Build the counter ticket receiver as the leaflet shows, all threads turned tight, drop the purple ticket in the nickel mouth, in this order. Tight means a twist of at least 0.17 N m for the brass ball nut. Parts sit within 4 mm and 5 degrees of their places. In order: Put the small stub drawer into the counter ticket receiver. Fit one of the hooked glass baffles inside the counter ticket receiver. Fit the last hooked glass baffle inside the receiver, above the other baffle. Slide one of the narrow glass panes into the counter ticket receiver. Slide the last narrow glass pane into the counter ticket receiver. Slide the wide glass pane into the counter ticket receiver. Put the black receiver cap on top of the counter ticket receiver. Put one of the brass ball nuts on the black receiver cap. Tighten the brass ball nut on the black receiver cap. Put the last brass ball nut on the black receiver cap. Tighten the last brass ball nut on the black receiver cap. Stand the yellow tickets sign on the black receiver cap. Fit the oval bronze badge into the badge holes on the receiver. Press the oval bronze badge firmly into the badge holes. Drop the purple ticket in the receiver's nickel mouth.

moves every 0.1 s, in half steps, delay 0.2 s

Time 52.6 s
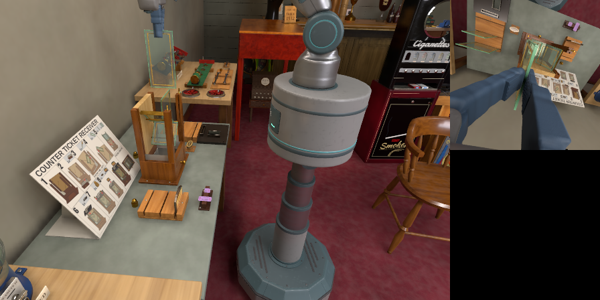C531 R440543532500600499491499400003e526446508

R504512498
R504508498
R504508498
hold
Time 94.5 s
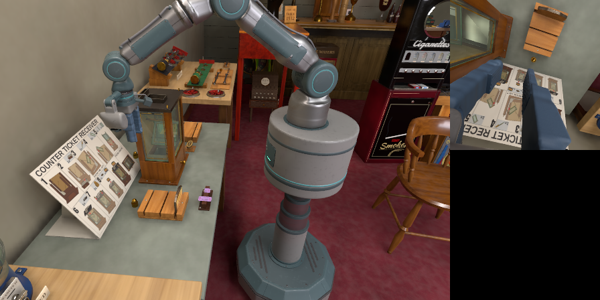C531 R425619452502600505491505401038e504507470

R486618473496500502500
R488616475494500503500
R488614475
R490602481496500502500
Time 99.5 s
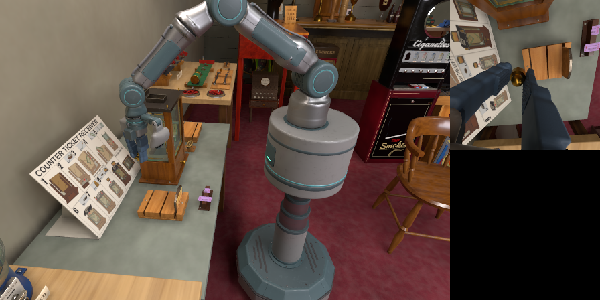C531 R436623455498600507596504471024e508502469

R549394546499420494500
R550396551500420494500
R550398554498420494500
R550404559497418493500
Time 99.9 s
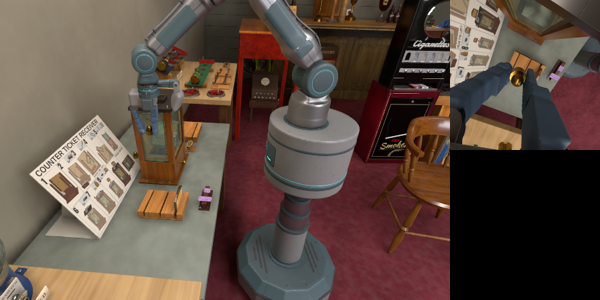C531 R447601465498600504595500530024e523485477

R550412563498416495500
R545430562498420496500
R536452556498428496500
R525478542499444499500
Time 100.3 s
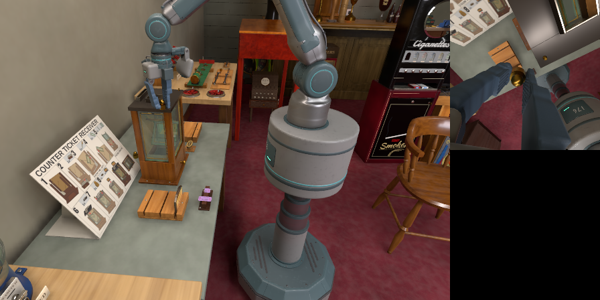C531 R455586476499600501567500574024e538474485

R514496527500458500500
R505510513500476500500
R501520506
R501520502
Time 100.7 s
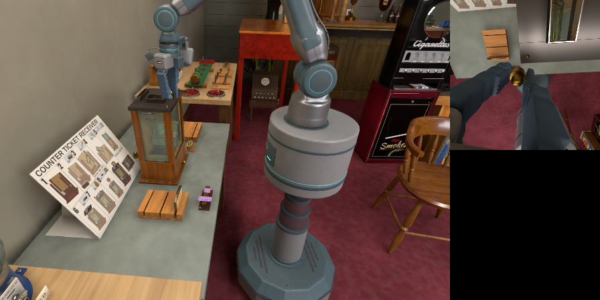C531 R458584482500600500539500592024e541472488

R503510501
hold
hold
hold
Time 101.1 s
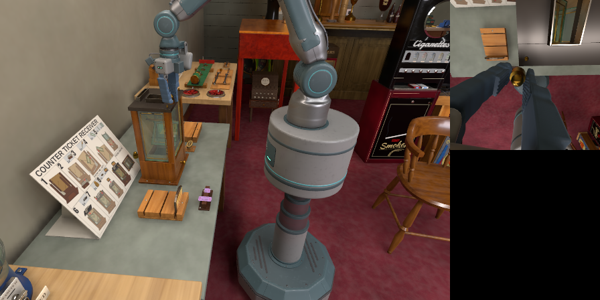C531 R458588483500600500539500592024e540473488

R500498500
R499498503
R489500511
R480504519
R478508520
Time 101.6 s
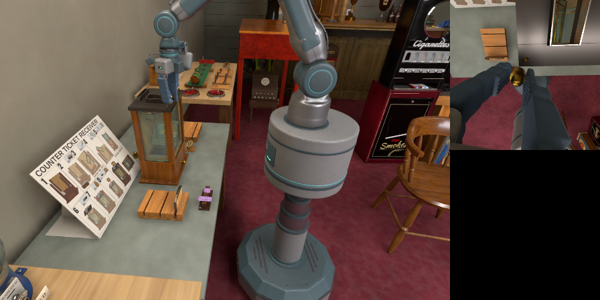C531 R458588483500600500539500592024e539474488

R484510513
R494510507
R501512502
R504514498
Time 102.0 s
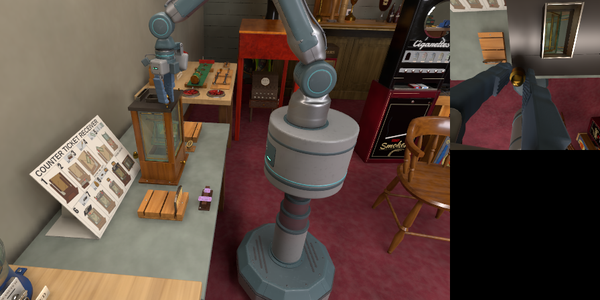C531 R453590487500600500539500592024e535476489

R504514498
hold
R503500501
hold
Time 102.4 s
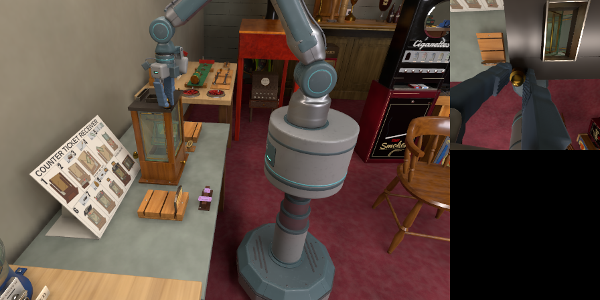C531 R453593487500600500539500592024e534476489

hold
R504500500500526500500
R507500497500556500500
R509500495498586501500
R509500492498606501500
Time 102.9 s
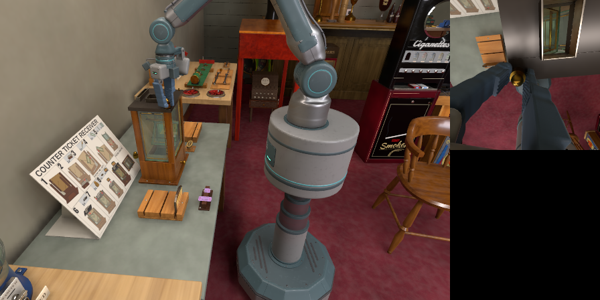C531 R454593486500600501556500583024e534476489

R507500490497614500500
R505500489497616501500
R502500488497616501500
R500500488498616502500
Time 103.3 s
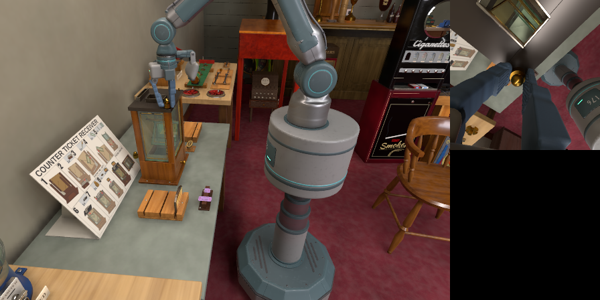C531 R455593484500600501599499515024e534476488

R497500488498616502500
R495500489499616502500
R493500490498616501500
R490500495498616501500
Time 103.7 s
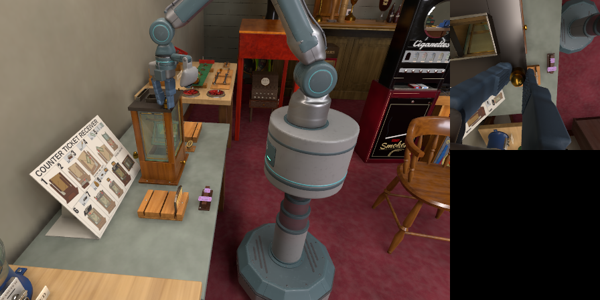C531 R454593482501600501568500427024e534476487

R490500497499616502500
R489500499499618502500
R487500501500618502500
R488500504500616502500
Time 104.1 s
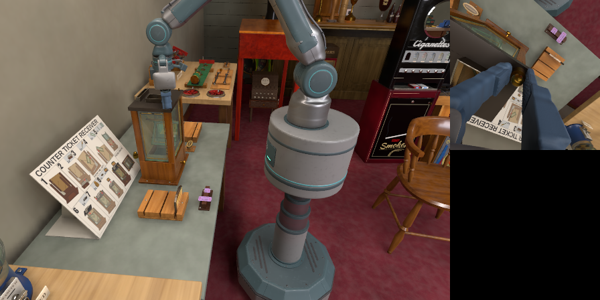C531 R452593481501600500488500401024e532478487

R489500507500616502500
R491500509501616502500
R493500510501616502500
R497500513502616501500
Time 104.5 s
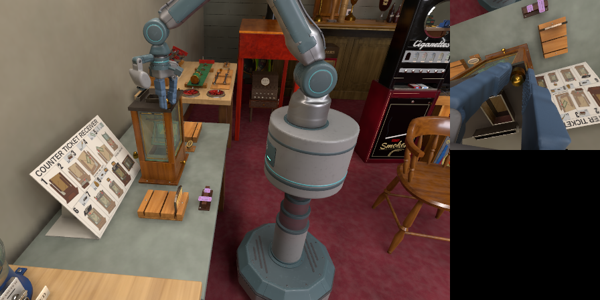C531 R450593482501600500423501436024e530479487

R500500513502616501500
R501500513502616501500
R503500514500616500500
R506500513500614500500
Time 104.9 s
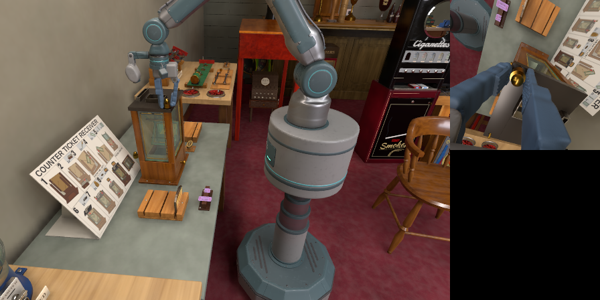C531 R449593484501600500401501516024e530479488

R508500510502596499500
R507500507502570499500
R504500504500540500500
hold
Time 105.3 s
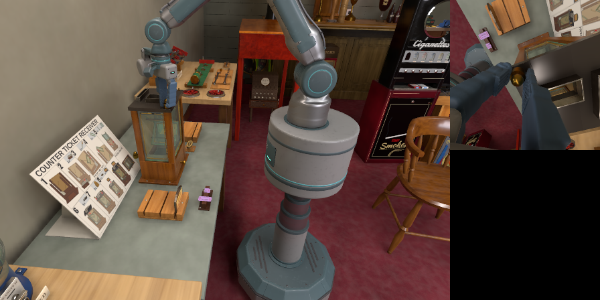C531 R450593486500600500438500578024e531478489

hold
hold
R502500501500500500511
hold
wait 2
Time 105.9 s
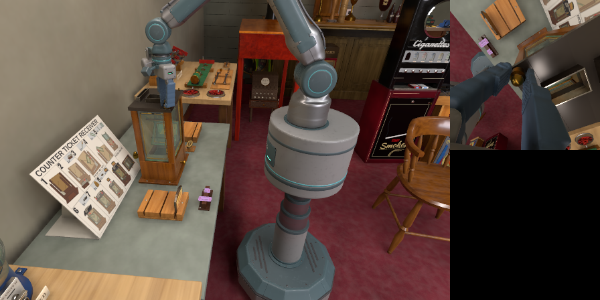C531 R450593486500600500440500580024e531478489

hold
hold
R502496501
R499498504
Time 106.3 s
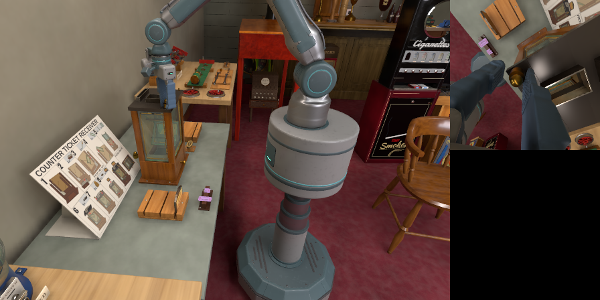C531 R450594487500600500440500580035e531478489

R496498505500486500500
R496498499500462500500
R495498493500432500500
R494498489501406501500
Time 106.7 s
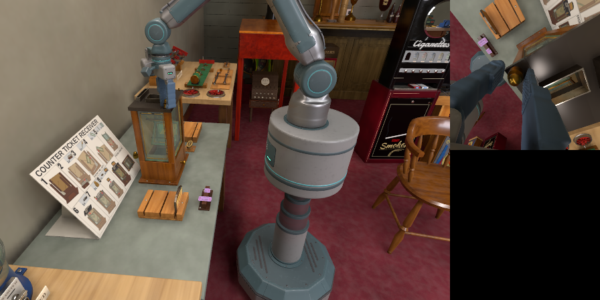C531 R449594487500600500430500572035e530479489

R496498485501392502500
R499496485500388500500
R502496485500388500500
R504498486500386500500
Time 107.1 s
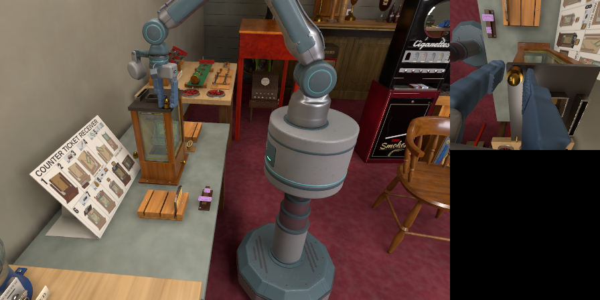C531 R448594485500600500401500514035e529479488

R509498485500386500500
R512498488500388500500
R514498490500388500500
R514498492500388500500
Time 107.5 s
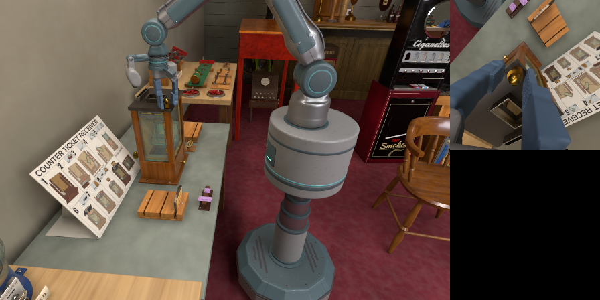C531 R449594481500600500424500435035e530479487

R516498495500386500500
R518496498500386500500
R518496502500388500500
R518498504500388500500
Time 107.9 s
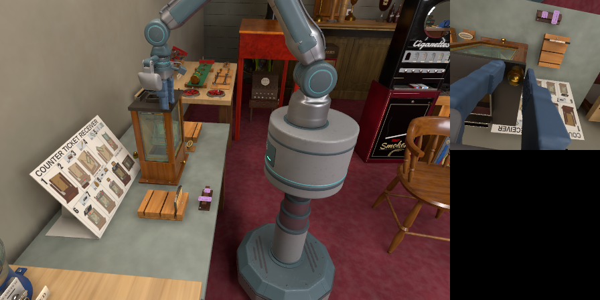C531 R452594480500600500499500400035e532477486

R516498509500386500500
R514498512500386500500
R511496512501388499500
R508498514502388499500
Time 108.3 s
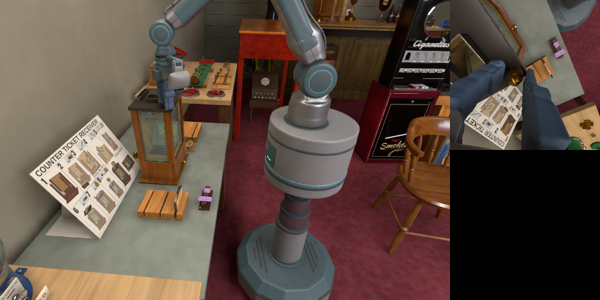C531 R455594482500600499581500442035e535476487

R505498515500388500500
R503498516500388500500
R500498512502398502500
R494498507502418500500
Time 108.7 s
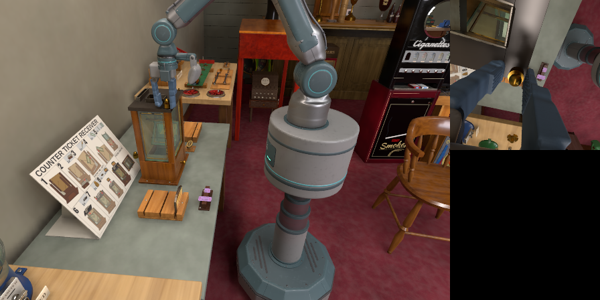C531 R456594484501600499599500511035e535476488

R494498504500446500500
R496498502500476500500
R500496500
hold
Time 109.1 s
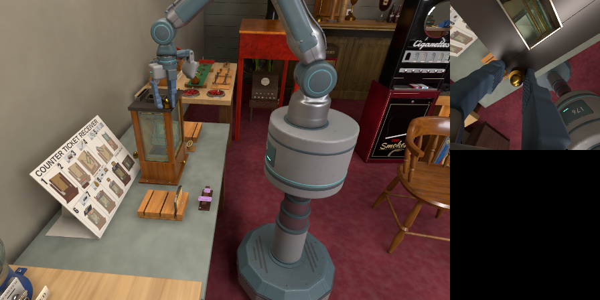C531 R455594486501600500580500560035e534476489

hold
R501498498500500500465
hold
hold
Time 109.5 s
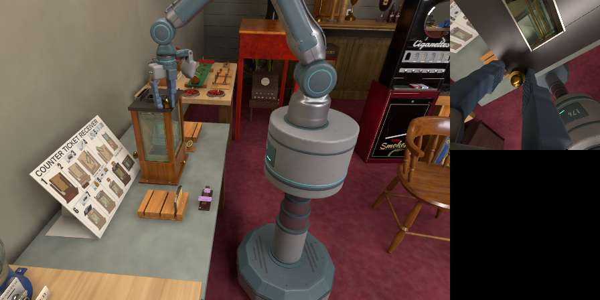C531 R455594486501600500580499560035e534476489

hold
hold
hold
R503498500499516502500
